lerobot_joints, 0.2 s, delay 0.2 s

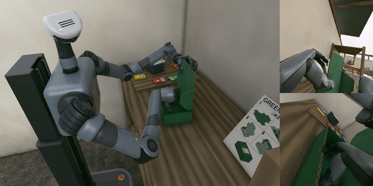R joints 46 16 -61 93 41 -56 -5, 526 160 840, 20 1 -98, 23 97 6, 80, tips 16 -3 123, 28 94 125, 6 94 125, -17 95 121. L joints 38 32 13 66 114 -88 -19, 632 224 1064, -25 -91 -33, -72 40 -56, 60, tips 17 -8 124, 27 -85 125, 6 -85 124, -16 -85 121. Torso joints 636. Base. Camera 249 -738 1613, 8 82 -57, 99 -15 -6
{"right_j1.pos": 46.3, "right_j2.pos": 16.4, "right_j3.pos": -60.9, "right_j4.pos": 93.4, "right_j5.pos": 40.6, "right_j6.pos": -56.2, "right_j7.pos": -4.5, "right_grip.pos": 83, "right_thumb_x.pos": 15.6, "right_thumb_y.pos": -2.6, "right_thumb_z.pos": 123.0, "right_index_x.pos": 27.8, "right_index_y.pos": 93.6, "right_index_z.pos": 124.7, "right_middle_x.pos": 5.6, "right_middle_y.pos": 93.8, "right_middle_z.pos": 124.7, "right_ring_x.pos": -16.9, "right_ring_y.pos": 94.6, "right_ring_z.pos": 120.5, "left_j1.pos": 38.1, "left_j2.pos": 32.1, "left_j3.pos": 13.4, "left_j4.pos": 66.1, "left_j5.pos": 114.5, "left_j6.pos": -87.9, "left_j7.pos": -19.0, "left_grip.pos": 63, "left_thumb_x.pos": 17.0, "left_thumb_y.pos": -8.1, "left_thumb_z.pos": 123.7, "left_index_x.pos": 27.0, "left_index_y.pos": -84.8, "left_index_z.pos": 124.9, "left_middle_x.pos": 5.6, "left_middle_y.pos": -84.7, "left_middle_z.pos": 124.4, "left_ring_x.pos": -16.0, "left_ring_y.pos": -85.3, "left_ring_z.pos": 121.1, "t1.pos": 636.2, "forward.pos": 0.0, "left.pos": 0.0, "turn_left.pos": 0.0}

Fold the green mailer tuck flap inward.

{"right_j1.pos": 45.4, "right_j2.pos": 16.4, "right_j3.pos": -61.1, "right_j4.pos": 92.6, "right_j5.pos": 40.4, "right_j6.pos": -54.4, "right_j7.pos": -4.9, "right_grip.pos": 67, "right_thumb_x.pos": 21.6, "right_thumb_y.pos": 4.4, "right_thumb_z.pos": 125.0, "right_index_x.pos": 28.2, "right_index_y.pos": 93.1, "right_index_z.pos": 124.7, "right_middle_x.pos": 5.6, "right_middle_y.pos": 93.6, "right_middle_z.pos": 124.7, "right_ring_x.pos": -16.8, "right_ring_y.pos": 94.6, "right_ring_z.pos": 120.5, "left_j1.pos": 39.1, "left_j2.pos": 31.4, "left_j3.pos": 15.5, "left_j4.pos": 66.0, "left_j5.pos": 115.2, "left_j6.pos": -91.0, "left_j7.pos": -40.9, "left_grip.pos": 23, "left_thumb_x.pos": 18.1, "left_thumb_y.pos": -38.4, "left_thumb_z.pos": 118.7, "left_index_x.pos": 25.5, "left_index_y.pos": -68.2, "left_index_z.pos": 123.0, "left_middle_x.pos": 5.6, "left_middle_y.pos": -74.8, "left_middle_z.pos": 123.5, "left_ring_x.pos": -15.7, "left_ring_y.pos": -77.3, "left_ring_z.pos": 121.1, "t1.pos": 637.1, "forward.pos": 0.0, "left.pos": 0.0, "turn_left.pos": 0.0}
